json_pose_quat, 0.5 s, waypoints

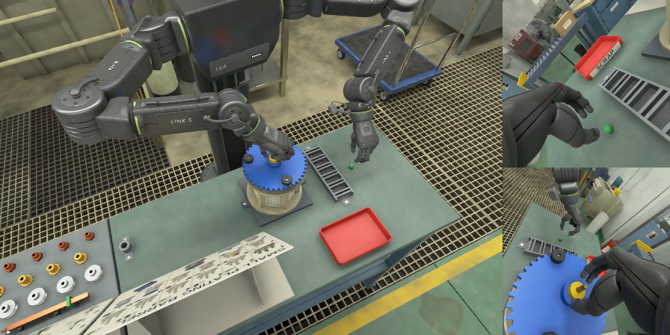R 433 -50 204, -3 0 -100, 54 84 -2, 34, tips 13 16 104, 20 63 105, 6 62 105, -8 34 53, -18 33 48. L 469 221 74, 0 0 -100, -98 22 0, 24, tips 13 -21 104, 20 -58 105, 5 -58 105, -8 -34 55, -17 -33 50. Base. Camera 837 -281 824, -53 21 -82, 44 90 -6
{"right": {"position": [0.433, -0.050, 0.204], "rotation": [0.012, -0.281, -0.960, 0.006], "gripper": 0.034, "thumb": [0.013, 0.016, 0.104], "index": [0.020, 0.063, 0.105], "middle": [0.006, 0.062, 0.105], "ring": [-0.008, 0.034, 0.053], "little": [-0.018, 0.033, 0.048]}, "left": {"position": [0.469, 0.221, 0.074], "rotation": [0.002, -0.626, 0.780, -0.001], "gripper": 0.024, "thumb": [0.013, -0.021, 0.104], "index": [0.020, -0.058, 0.105], "middle": [0.005, -0.058, 0.105], "ring": [-0.008, -0.034, 0.055], "little": [-0.017, -0.033, 0.050]}, "base": [0.000, 0.000, 0.000]}

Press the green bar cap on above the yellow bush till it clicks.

{"right": {"position": [0.426, -0.096, 0.269], "thumb": [0.013, 0.016, 0.105], "ring": [-0.008, 0.034, 0.055], "little": [-0.017, 0.033, 0.050]}, "left": {"position": [0.468, 0.222, 0.018], "rotation": [0.002, -0.626, 0.780, 0.000], "thumb": [0.012, -0.021, 0.104], "ring": [-0.008, -0.033, 0.055]}}
